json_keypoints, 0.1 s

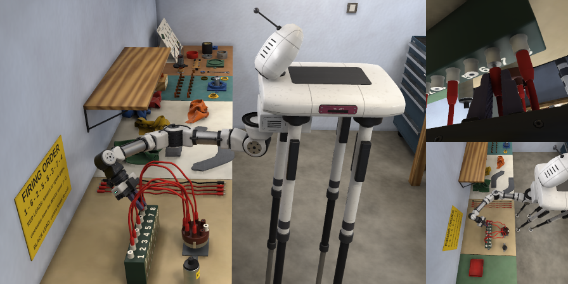R 687 279 155, -60 21 -77, -34 -94 0, 12. Base. Camera 344 1630 1202, 4 -87 -49, -100 -5 0
{"arm": {"points": [758.2, 253.1, 247.8, 692.0, 294.0, 155.0, 681.2, 263.5, 154.9]}, "base": [0.0, 0.0, 0.000]}

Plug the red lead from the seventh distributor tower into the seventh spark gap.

{"arm": {"points": [756.2, 254.2, 231.0, 688.8, 289.1, 137.5, 681.9, 269.8, 137.6]}, "base": [-0.1, 0.1, 0.000]}
